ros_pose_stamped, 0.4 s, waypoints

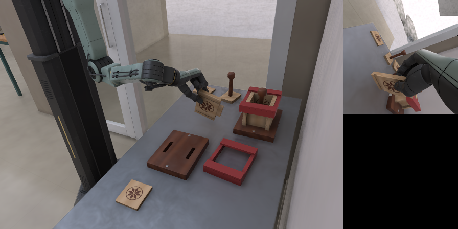R 557 53 136, 51 20 -84, 5 96 26, 8, tips 20 42 148, 30 69 149, 9 69 150, -14 51 68. Base. Camera 878 -772 635, -41 73 -54, 89 44 -9
pose: {position: {x: 0.5566, y: 0.0528, z: 0.1362}, orientation: {x: 0.059, y: 0.957, z: 0.120, w: 0.257}}
gripper: {position: 0.0083}
thumb: {thumb_x: 0.0197, thumb_y: 0.0416, thumb_z: 0.1481}
index: {index_x: 0.0300, index_y: 0.0694, index_z: 0.1493}
middle: {middle_x: 0.0094, middle_y: 0.0687, middle_z: 0.1496}
ring: {ring_x: -0.0136, ring_y: 0.0509, ring_z: 0.0679}
base: {forward: 0.0000, left: 0.0000, turn_left: 0.000}

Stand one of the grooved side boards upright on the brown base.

pose: {position: {x: 0.5645, y: -0.0055, z: 0.1432}, orientation: {x: 0.229, y: 0.948, z: 0.171, w: 0.137}}
gripper: {position: 0.0000}
thumb: {thumb_x: 0.0227, thumb_y: 0.0712, thumb_z: 0.1358}
index: {index_x: 0.0282, index_y: 0.0565, index_z: 0.1444}
middle: {middle_x: 0.0072, middle_y: 0.0542, middle_z: 0.1424}
ring: {ring_x: -0.0136, ring_y: 0.0509, ring_z: 0.0678}
